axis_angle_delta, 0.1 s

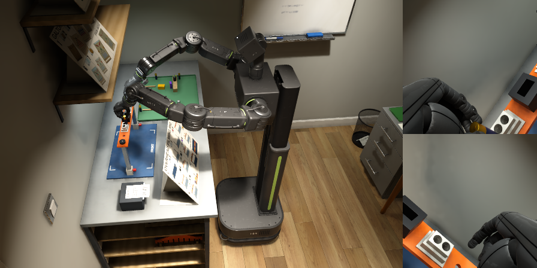R 683 -115 315, 2 1 -100, 100 -2 2, 33, tips 12 8 104, 12 71 106, 6 36 62, -8 34 56, -18 33 50. L 705 78 336, -1 0 -100, -96 28 1, 6, tips 15 -28 104, 19 -48 106, 6 -45 105, -9 -36 47, -19 -35 42. Base. Camera 396 1328 1386, -4 -72 -69, -100 7 -2

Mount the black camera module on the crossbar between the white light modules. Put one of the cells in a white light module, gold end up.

right position: -0.4 -1.2 0.2; rotation: -0.35 0.93 -0.03 0.4; gripper: 3.3; thumb: 0.0 0.0 0.0; index: 0.0 0.0 0.0; middle: 0.0 0.1 -0.1; ring: 0.0 0.0 0.0; little: 0.0 0.0 0.0
left position: 1.4 -1.2 -1.4; rotation: 0.04 -0.98 -0.18 0.6; gripper: 0.0; thumb: 0.2 -1.3 -0.4; index: -0.2 1.1 -0.4; middle: -0.1 0.4 -0.2; ring: 0.0 0.0 0.0; little: 0.0 0.0 0.0
base: 0.0 0.0 0.0
